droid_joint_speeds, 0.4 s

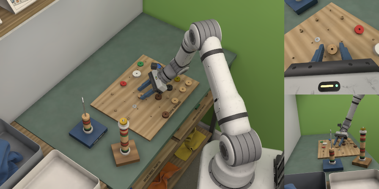R joints 62 56 100 75 53 30, 471 -400 840, 70 32 -64, 42 -91 0, 43. Torso joints 546. Base. Camera 242 740 2175, 13 -64 -76, -98 -20 0

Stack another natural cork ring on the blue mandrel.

[-0.01, 0.03, -0.01, 0.02, -0.03, -0.03, 0.61, 0.000, 0.000, 0.000, 0.000]
